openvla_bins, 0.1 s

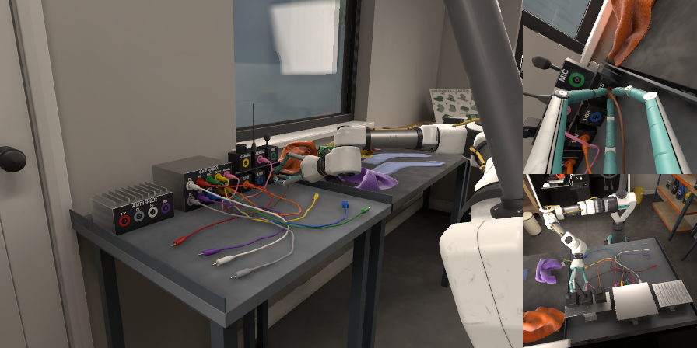R 59 4 1227, -62 13 77, 21 98 1, 12, tips 0 -12 197, 9 6 201, -11 8 201. Base. Camera 357, 0 -97 -26

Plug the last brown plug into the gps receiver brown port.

136 121 115 120 139 125 2 128 128 128 127 128 128 128 126 127 128 128 128
